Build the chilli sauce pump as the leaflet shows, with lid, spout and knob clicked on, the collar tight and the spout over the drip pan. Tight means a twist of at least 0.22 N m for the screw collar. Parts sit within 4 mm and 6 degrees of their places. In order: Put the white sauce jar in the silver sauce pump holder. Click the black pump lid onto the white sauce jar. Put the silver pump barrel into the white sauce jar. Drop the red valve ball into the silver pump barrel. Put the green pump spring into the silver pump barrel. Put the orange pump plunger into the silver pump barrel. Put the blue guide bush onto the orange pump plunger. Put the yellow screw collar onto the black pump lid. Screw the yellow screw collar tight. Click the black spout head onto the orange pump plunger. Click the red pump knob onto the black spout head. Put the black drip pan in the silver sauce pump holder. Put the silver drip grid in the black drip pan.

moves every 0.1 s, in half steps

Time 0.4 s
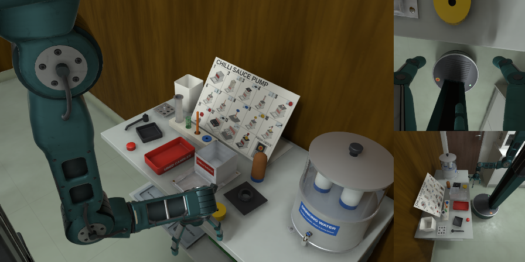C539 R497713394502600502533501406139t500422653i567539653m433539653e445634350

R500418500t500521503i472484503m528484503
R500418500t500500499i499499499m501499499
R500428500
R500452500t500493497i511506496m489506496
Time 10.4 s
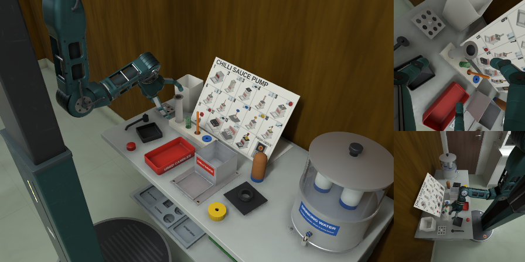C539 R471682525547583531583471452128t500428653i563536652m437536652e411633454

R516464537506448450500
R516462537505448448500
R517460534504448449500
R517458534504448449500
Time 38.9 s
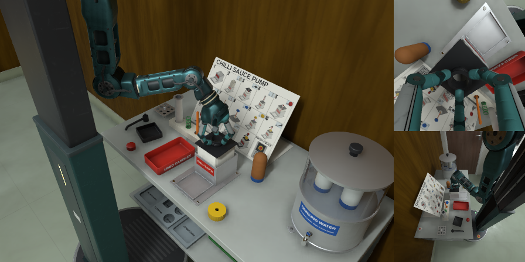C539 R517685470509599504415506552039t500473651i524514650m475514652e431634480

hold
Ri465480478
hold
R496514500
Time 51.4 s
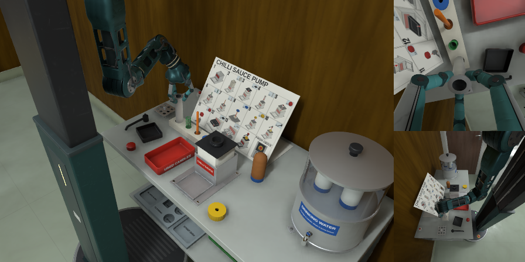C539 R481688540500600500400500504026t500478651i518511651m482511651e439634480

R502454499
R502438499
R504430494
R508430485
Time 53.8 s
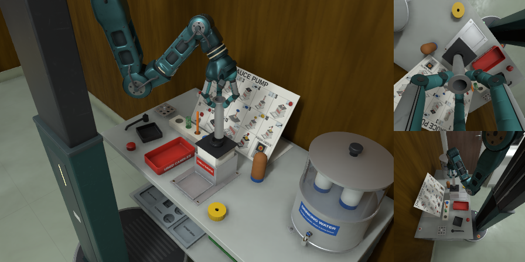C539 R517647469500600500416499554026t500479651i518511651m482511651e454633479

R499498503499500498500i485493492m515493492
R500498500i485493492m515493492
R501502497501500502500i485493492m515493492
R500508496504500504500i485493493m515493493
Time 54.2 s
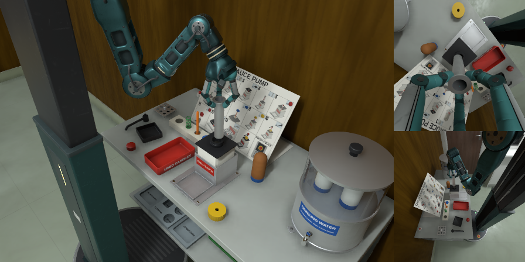C539 R517647469500600500416500554026t500479651i518510651m482511651e453633479

R501514497505500506500i485493493m515493493
R501520497504500504500i485493493m515493493
R501532497502500504500i485493492m515493492
R499544498i485493492m515493492
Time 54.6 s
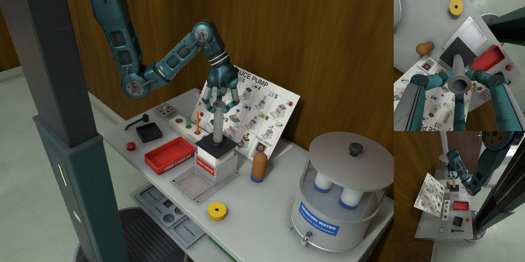C539 R517652469496600503416495554026t500479651i518511651m482511651e453633479

R498558501i485493492m515493492
R500572500i485493493m515493493
R500580500i485493493m515493493
R500582500i485493493m515494493
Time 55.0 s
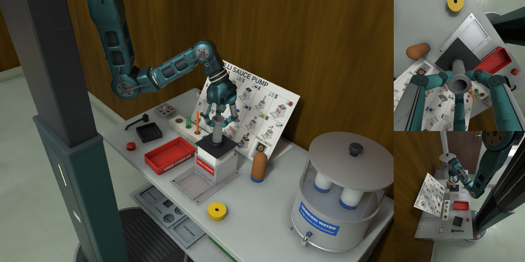C539 R517667469495600503416494554026t500479651i518511651m482511651e445634479

R500578500i485493492m515494492
R500570500i484493492m515494492
R500552500i484493492m515494492
R500534500i484494493m515494493
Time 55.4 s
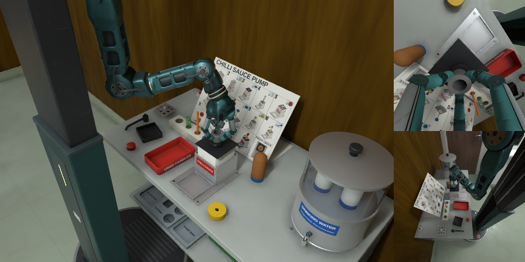C539 R517681469495600503416494554026t500479651i518510651m482511651e440634479

R500520500i484494492m515494493
Ri484494492m515494493
Ri485494493m515494493
Rt500509497i485494493m515494493
Ri485494493m515494493
R500502500t500504499i492497497m508497497
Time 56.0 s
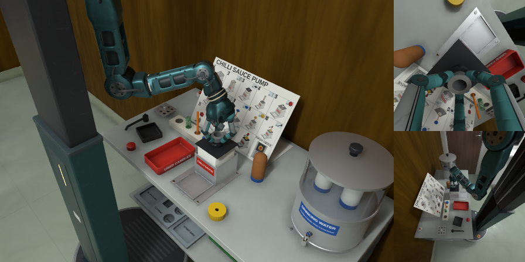C539 R517682469496600503416495554026t500479651i518510651m482511651e440634479

Rt500500499i499500500m501500500
Rt500499500i501500500m499500500
Rt500498500i501501500m499501500
Rt500498500i502501500m498501500
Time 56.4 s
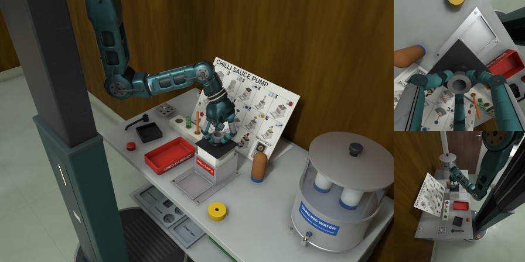C539 R517682469496600503416495554029t500477651i519511651m480511651e440634479

Rt500497500i503502500m498501500
Rt500490500i510506501m491505500
Rt500489501i513507502m489507501
Rt500493501i513508502m488507501
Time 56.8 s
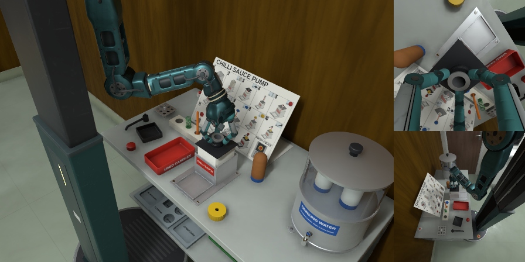C539 R517682469496600503416495554045t500468652i526515652m474515651e440634479

Ri506503501m495503501
R500490500i500500501m500500501
R500474500i498499500
R500470500i498499500
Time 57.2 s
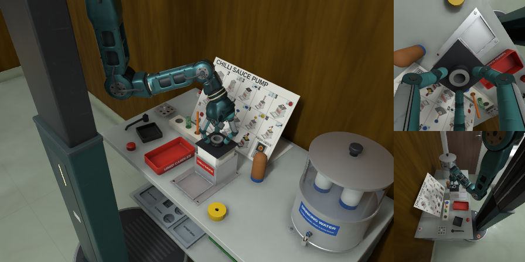C539 R517680469496600503416495554054t500465652i531518653m469518653e440634479

R500482500
hold
hold
hold
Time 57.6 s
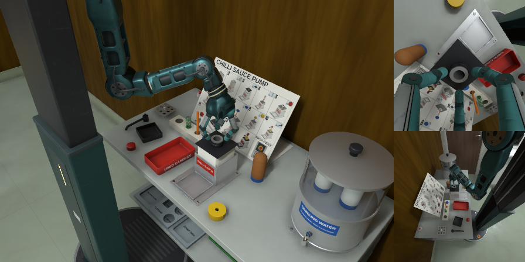C539 R517678469496600503416495554053t500465652i530518653m470517653e440634479

hold
hold
hold
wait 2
R498498505i499499500m501499500
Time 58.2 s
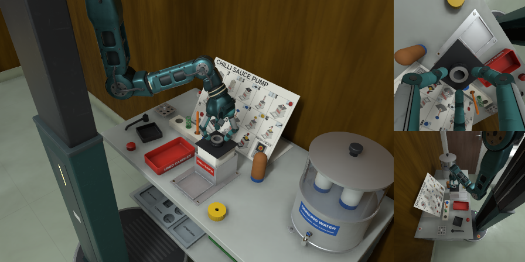C539 R517678469496600503416495554053t500465652i530517653m470517653e440634479

R485496528502494499500t500506500i494497500m506497500
R469494554502488499500t500512500i489494500m511494500
R457490580504484498500t500512500i489494500m511494500
R453484598505482497500t500502500i497498499m503498499
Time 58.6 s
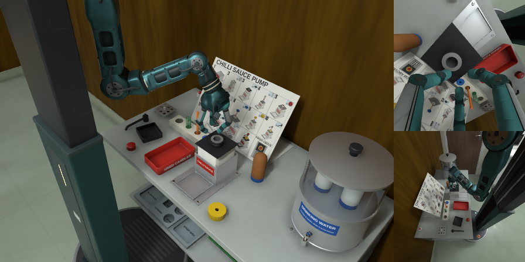C539 R512677479497600504412495548033t500476653i522513653m479512653e435634479

R454480606508482498500t500506498i491495497m509495497
R461478609510482497500t500502500i499499500m501499500
R469476612510482497500t500506499i493496498m507496498
R472476615511482499500t500508497i490494495m510494495
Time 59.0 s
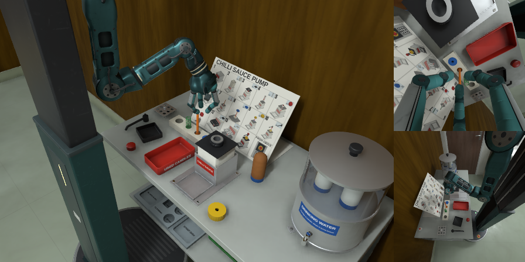C539 R504672501498600508407496535023t500480652i517510652m483510652e431634476

R480476615512484501500t500499500i500500501m500500501
R482478616510484502500t500503499i497498499m503498499
R487480616510488502500t500497502i506503503m494504503
R490482619510492502500
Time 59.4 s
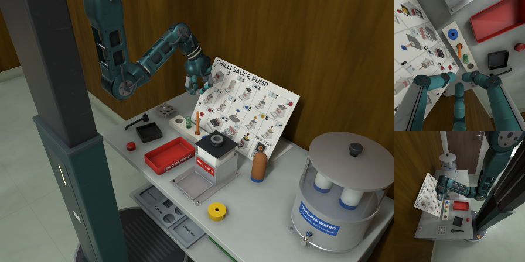C539 R500668525497599514403494525014t500483651i513507650m487507650e439634480

R495486619510496502500t500497502
R497488618510498502500i502501501
R500492616510502502500
R503496617508506503500
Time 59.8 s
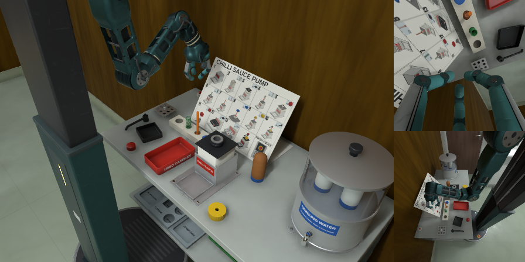C539 R499665549496598520403491523023t500480653i517510652m483510652e448633493

R505502618509508504500
R509506616509510504500
R513512614510514502500
R514516614508516503500
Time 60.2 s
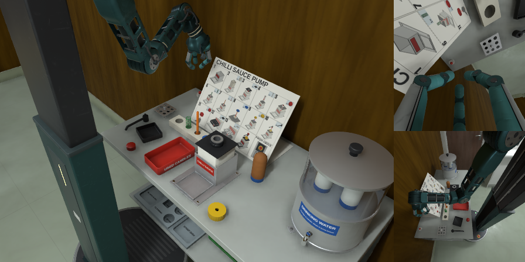C539 R500666571495597525405488528023t500480653i517510652m483510652e455627509

R516522613508514503500
R519526609506510504500
R518528594
R517522574
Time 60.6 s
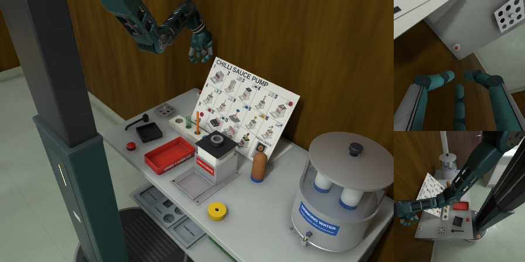C539 R504672597495595530408484536023t500480653i517510652m483510652e462616526

R512514541502500499500
hold
hold
hold
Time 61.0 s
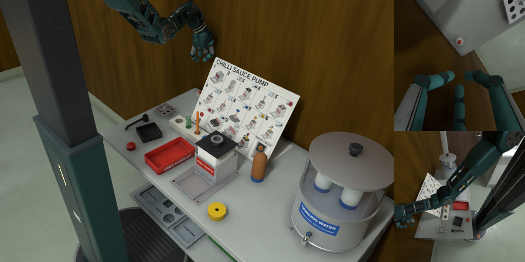C539 R505673602495595531408484536023t500480653i517510652m483510652e463612531

R499500498
hold
R498504501
R500514500e499514498
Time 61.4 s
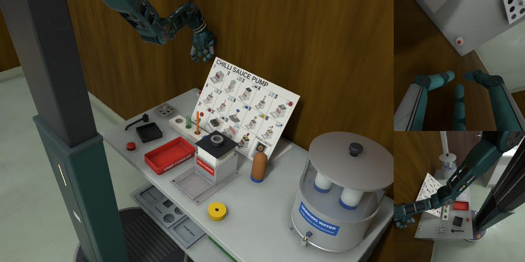C539 R505674602495595531408484536023t500480653i517510652m483510652e463612531

R499528498e499530498
R499540498e499542498
R500550500e500544500
R501556502e501544502
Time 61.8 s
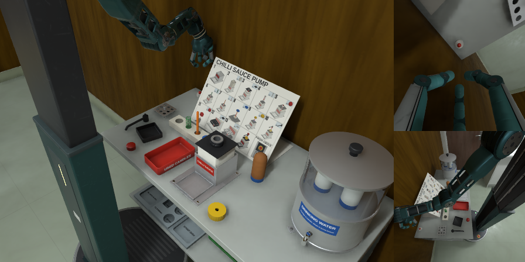C539 R505680602495595531408484536023t500480653i517510652m483510652e463620531

R501550502e500544500
R500544500e500544500
R500542500e499544498
R500544500e500546500
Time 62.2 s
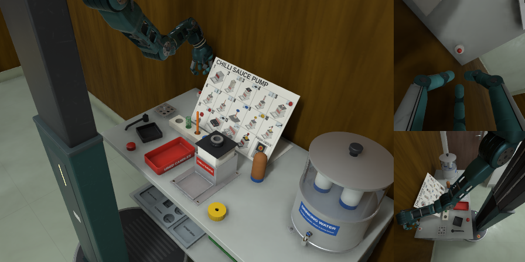C539 R505692602495595531408484536023t500480653i517510652m483510652e463629531

R500546500e500546500
R500546500e499546498
R500546500e499546498
R500544500e499546498
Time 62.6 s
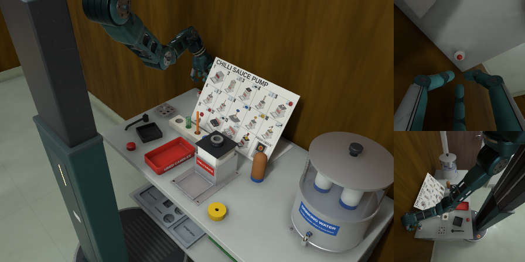C539 R505701602495595531408484536023t500480653i517510652m483510652e463638531

R500540500e499546498
R500530500e499546498
R500518500e499530498
hold
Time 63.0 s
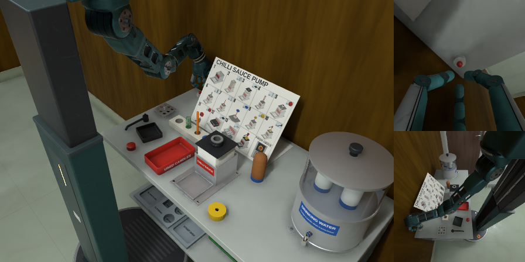C539 R505708602495595531408484536023t500480653i517510652m483510652e463647531

hold
hold
hold
hold
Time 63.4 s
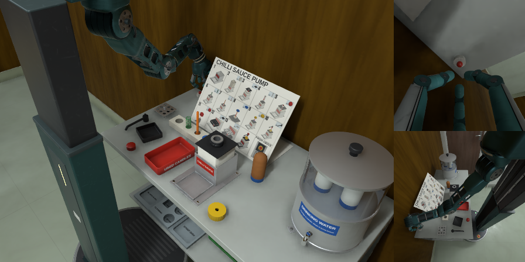C539 R505708602495595531408484536023t500480653i517510652m483510652e463647531

R500516500
R500532500
R499542498
R500540500
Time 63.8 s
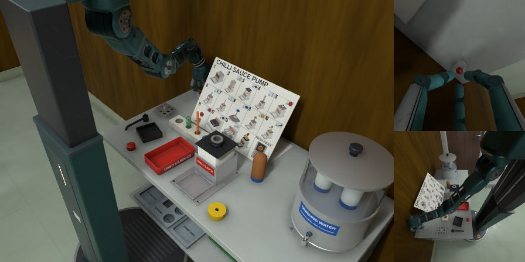C539 R505713602495595531408484536023t500480653i517510652m483510652e463647532

R500536500501500497500
R500526500
R497514499
R498504501
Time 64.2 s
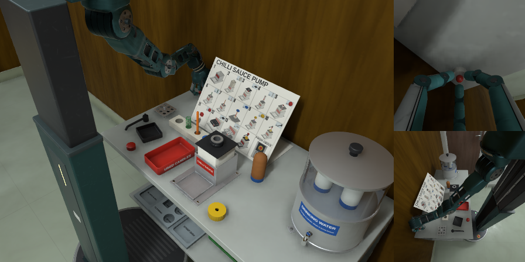C539 R505719602496595531408485536023t500480653i517510652m483510652e463646532

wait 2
Rt500504499i498499500m501499500
Rt500506499i496498500m503498500
Rt500505500
Rt500504500i496498500m504498500
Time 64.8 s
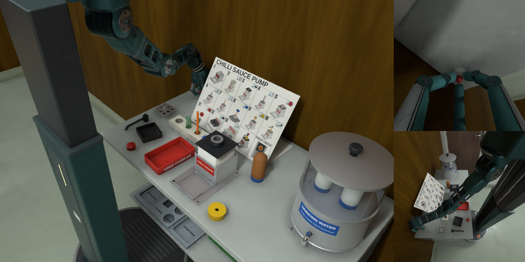C539 R505719602496595531408485536016t500485652i515509653m485508652e463646532

Rt500499500i499500500m504498500
hold
Rt500503499i496498498m502499499
Rt500507498i492495496m505497497
